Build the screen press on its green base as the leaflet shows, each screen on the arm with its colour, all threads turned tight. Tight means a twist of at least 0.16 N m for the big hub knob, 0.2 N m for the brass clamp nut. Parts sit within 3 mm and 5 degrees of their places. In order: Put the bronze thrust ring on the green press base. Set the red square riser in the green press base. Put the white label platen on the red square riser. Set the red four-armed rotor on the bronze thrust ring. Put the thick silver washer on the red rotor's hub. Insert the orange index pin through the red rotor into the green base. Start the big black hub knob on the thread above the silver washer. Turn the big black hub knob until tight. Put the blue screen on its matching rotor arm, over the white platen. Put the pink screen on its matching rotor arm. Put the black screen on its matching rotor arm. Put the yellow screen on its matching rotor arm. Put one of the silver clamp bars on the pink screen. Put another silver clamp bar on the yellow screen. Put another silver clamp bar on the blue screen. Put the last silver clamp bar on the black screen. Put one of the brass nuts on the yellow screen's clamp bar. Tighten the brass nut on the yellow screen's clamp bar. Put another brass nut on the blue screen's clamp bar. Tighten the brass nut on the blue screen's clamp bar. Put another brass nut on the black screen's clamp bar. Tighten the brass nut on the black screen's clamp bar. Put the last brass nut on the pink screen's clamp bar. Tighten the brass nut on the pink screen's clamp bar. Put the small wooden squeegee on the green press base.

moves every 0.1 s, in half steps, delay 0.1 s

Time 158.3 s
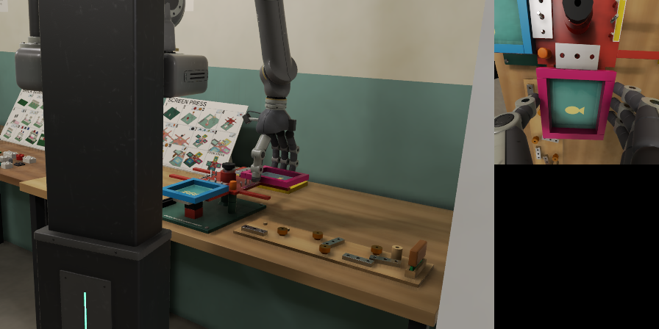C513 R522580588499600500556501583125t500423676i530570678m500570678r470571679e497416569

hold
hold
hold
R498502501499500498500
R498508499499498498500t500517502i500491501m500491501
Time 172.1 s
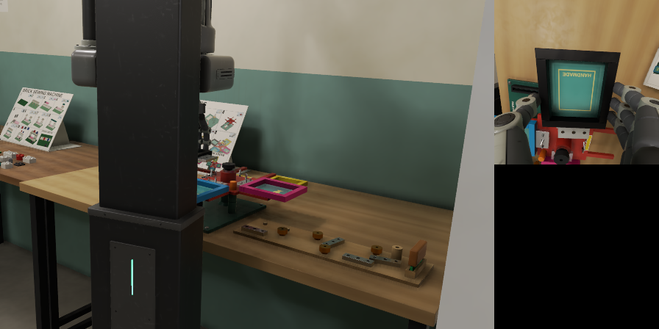C513 R457576633499600501550500587124t500423677i530571678m500571679r470571679e457409616

R511524486498508499500
R501508498
hold
hold
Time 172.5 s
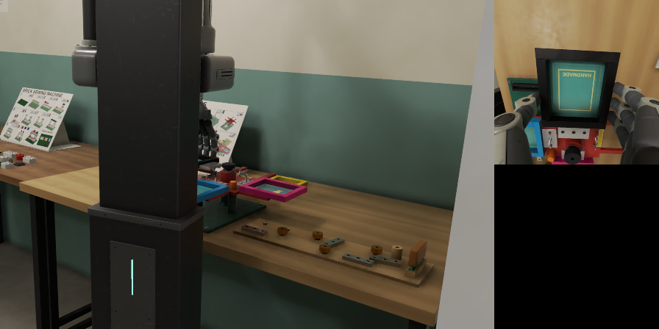C513 R461580628500600500557500582124t500423677i530571678m500571679r470571679e462412619

hold
hold
R499500498
R499504498502498501500
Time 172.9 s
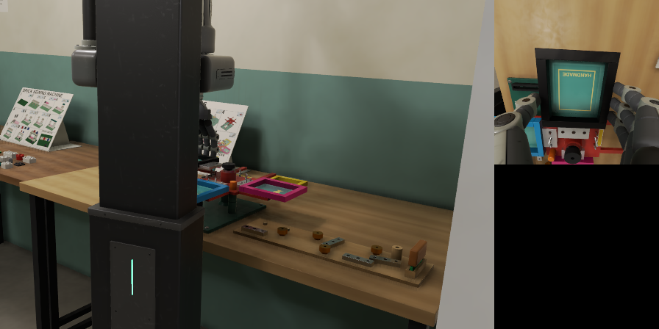C513 R461580628500600500556500583124t500423677i530571678m500571679r470571679e462412619

R499508498502496501500
R500510500
R500510500
R500510500
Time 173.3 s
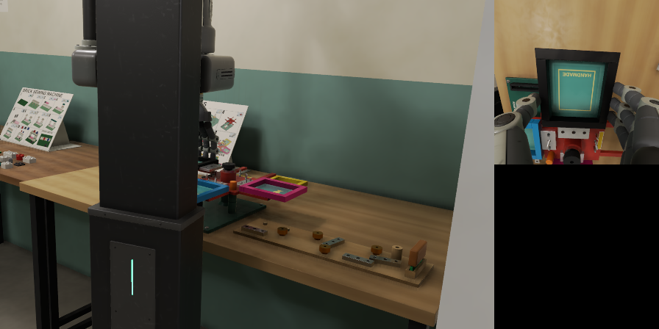C513 R461581628499600501555500584124t500423677i530571678m500571679r470571679e464414620

R500510500
R500510500
R500510500
R499510498
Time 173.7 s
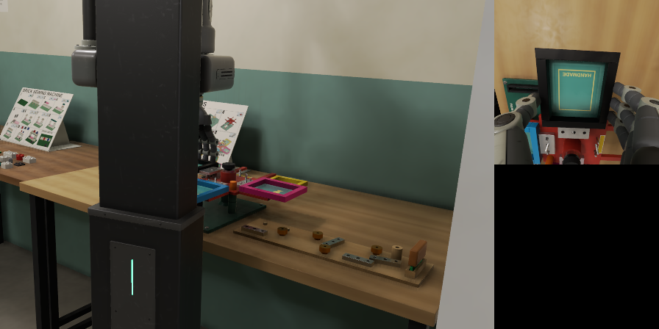C513 R461584628499600501555500584124t500423677i530571678m500571679r470571679e465416622

R500510500
R500510500
R500508500
R500508500500502500500
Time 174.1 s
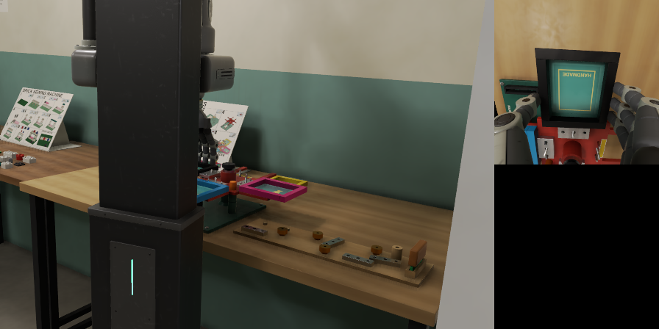C513 R461587628499600501555500584124t500423677i530571678m500571679r470571679e465419624

R502508501
hold
hold
hold
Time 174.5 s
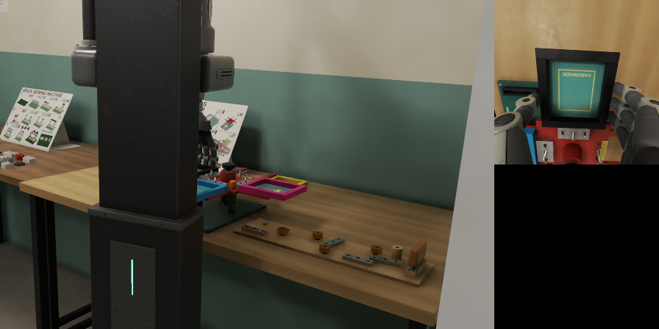C513 R461588628500600501556500583124t500423677i530571678m500571678r470571679e466420625

R500502500t500517502i500490501m500490501r500491501
Rt500507501i500496500m500496500r500496500
Rt500499500i500501500m500501500r500501500
Rt500499500i500502500m500502500r500502500
Rt500498500i500503500m500503500r500503500
Rt500497500i500504500m500504500r500504500
Rt500497500i500505500m500505500r500505500
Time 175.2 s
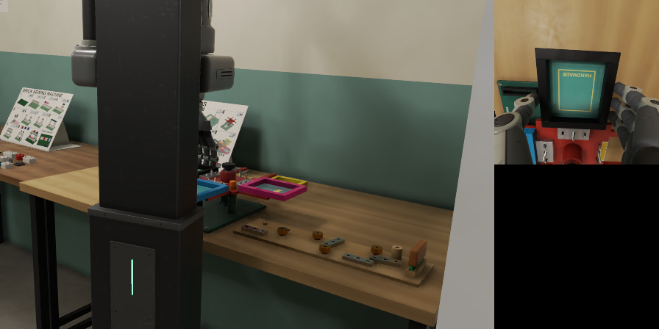C513 R461588628500600501556500583130t500420676i530573678m500573678r470574678e466420625

Rt500499500i500504500m500504500r500504500
Ri500503500m500503500
hold
R500498500t500499500i500502500m500502500r500502500
R502474501500504500500t500498500i500503500m500502500r500503500
R509446504500510500500i500502500m500502500
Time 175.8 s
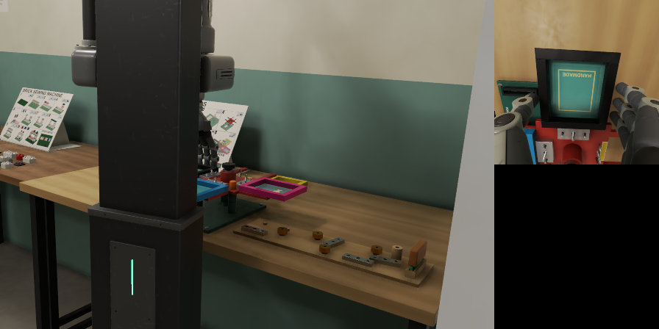C513 R461588628499600501556500583138t500418676i530579678m500579678r470579678e466420625

R535448519500524500500
R566470539500538500500
R586490552498546501500
R590500553498548501500
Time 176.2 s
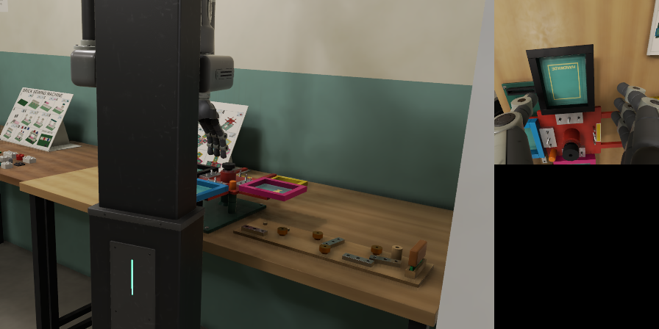C513 R469578633500600501570499572142t500416676i530581678m500581678r470581678e467412619

R588502552499546498500e512518513
R588502552499546498500e507522517
R588502553500546500500e507526519
R588504553500546500500e508530521
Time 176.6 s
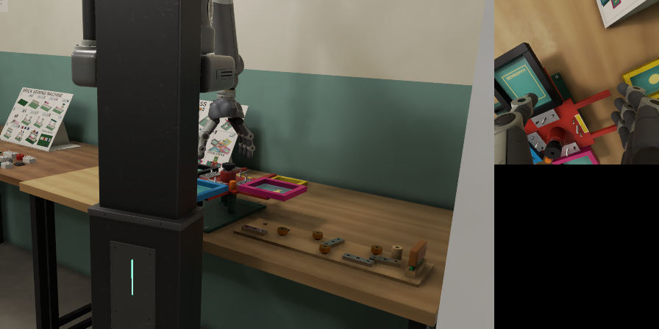C513 R488579645500600500591500542142t500416676i530581678m500581678r470581678e471415621

R588502552501546498500
R588502552501546498500
R586502552500546500500
R588502552500546500500
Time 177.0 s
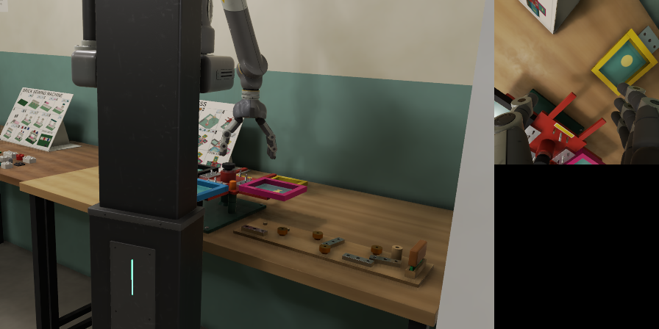C513 R508579657500600500600500507142t500416676i530581678m500581678r470581678e473423626

R588502552501546498500
R588502552501546498500
R585508550502546499500
R582516547502544499500
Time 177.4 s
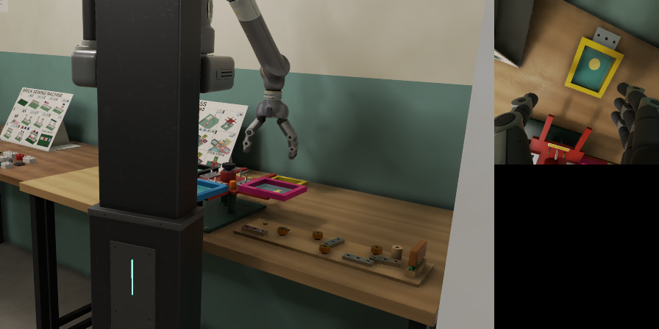C513 R527580669500600499596500471142t500416676i530581678m500581678r470581678e477434632

R560526535502532499500
R530534518502520499500
R510526507501510498500
hold
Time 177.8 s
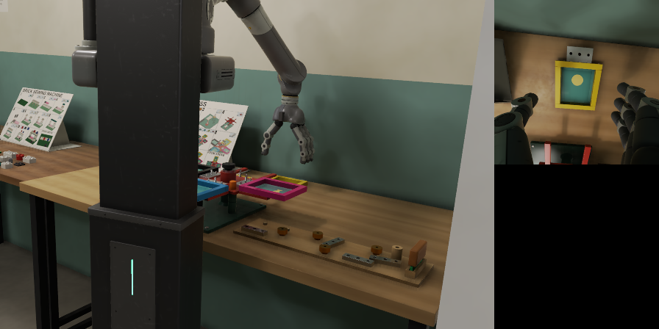C513 R540585676499600499585500447142t500416676i530581678m500581678r470581678e482447636

hold
hold
R500530500
R500564500
